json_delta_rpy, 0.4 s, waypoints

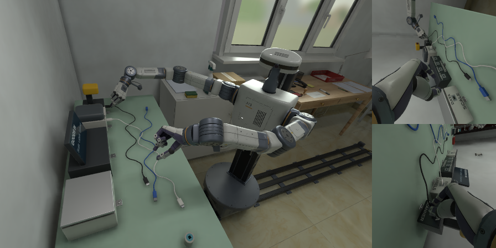R 624 -652 51, 64 -30 -71, 42 91 0, 0, tips 16 39 125, 16 54 126, 7 44 67, -10 42 59, -21 41 53. L 749 -90 169, 64 -30 -71, 42 91 0, 17, tips 15 -25 124, 15 -69 125, 6 -44 74, -10 -40 66, -22 -39 59. Base. Camera 1059 264 638, -64 -51 -58, -68 73 11

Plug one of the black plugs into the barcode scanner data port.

{"right": {"position": {"x": -0.4, "y": -0.4, "z": -0.5}, "grip": 0.19, "thumb": {"thumb_x": -1.3, "thumb_y": -14.1, "thumb_z": -1.0}, "index": {"index_x": -1.1, "index_y": 15.7, "index_z": -1.3}, "middle": {"middle_x": 0.0, "middle_y": 0.0, "middle_z": 6.7}, "ring": {"ring_x": 0.1, "ring_y": -0.4, "ring_z": 5.6}, "little": {"little_x": 0.4, "little_y": -1.4, "little_z": 5.5}}, "left": {"position": {"x": 0.0, "y": -0.2, "z": 0.0}, "thumb": {"thumb_x": -0.1, "thumb_y": -0.1, "thumb_z": 0.0}, "index": {"index_x": -0.4, "index_y": 0.3, "index_z": 0.0}, "middle": {"middle_x": -0.3, "middle_y": -0.1, "middle_z": -0.7}, "ring": {"ring_x": -0.1, "ring_y": -0.5, "ring_z": 0.3}, "little": {"little_x": 0.6, "little_y": 0.1, "little_z": 0.5}}}
